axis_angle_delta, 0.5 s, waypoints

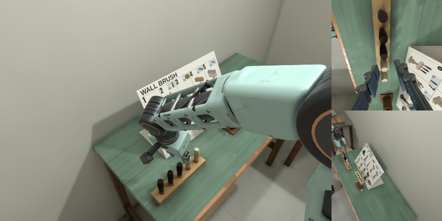R 435 -70 152, 9 -32 -94, 97 25 1, 36. Base. Camera 139 224 751, 56 -47 -69, -68 -73 -5

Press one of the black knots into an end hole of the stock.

position: -0.1 0.4 -0.4; rotation: 0.77 0.59 0.26 0.4; gripper: 3.7
base: 0.0 0.0 0.0
